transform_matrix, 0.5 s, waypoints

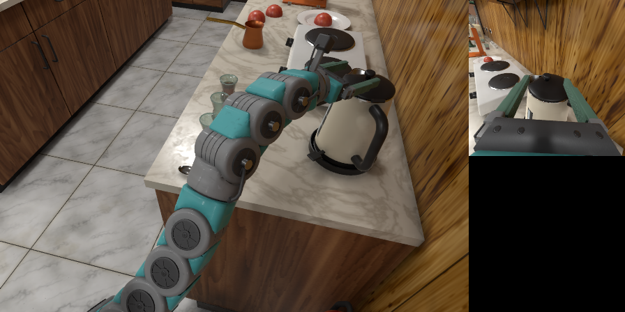R 76 -687 1153, 9 -98 -15, -100 -9 -1, 72. Camera -268 -149 1489, 57 -38 -72, -52 -85 4
matrix: 0.004 -0.996 0.089 0.076 -0.150 -0.088 -0.985 -0.687 0.989 -0.010 -0.150 1.153; gripper: 0.072

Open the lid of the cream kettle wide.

matrix: -0.050 -0.993 0.104 0.081 -0.099 -0.098 -0.990 -0.733 0.994 -0.060 -0.093 1.140; gripper: 0.037
